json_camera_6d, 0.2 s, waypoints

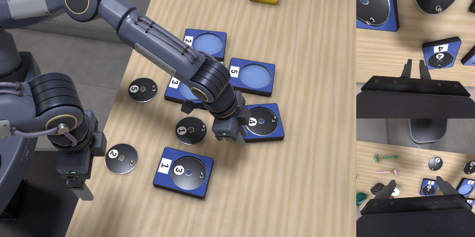R -169 92 704, 2 51 86, 1 -86 51, 110. L 158 46 906, 42 55 72, 28 -83 48, 20. Camera 887, -2 -51 -86
{"right": {"position": [-0.169, 0.092, 0.704], "rotation": [-1.000, -0.002, 0.025, 0.014, -0.861, 0.508], "gripper": 0.110}, "left": {"position": [0.158, 0.046, 0.906], "rotation": [-0.865, 0.003, 0.501, 0.276, -0.833, 0.480], "gripper": 0.020}}

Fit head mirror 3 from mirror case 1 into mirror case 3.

{"right": {"position": [-0.169, 0.092, 0.704], "rotation": [-1.000, -0.001, 0.026, 0.014, -0.861, 0.508], "gripper": 0.110}, "left": {"position": [0.081, 0.102, 0.880], "rotation": [-0.931, -0.128, 0.343, 0.291, -0.827, 0.480], "gripper": 0.020}}
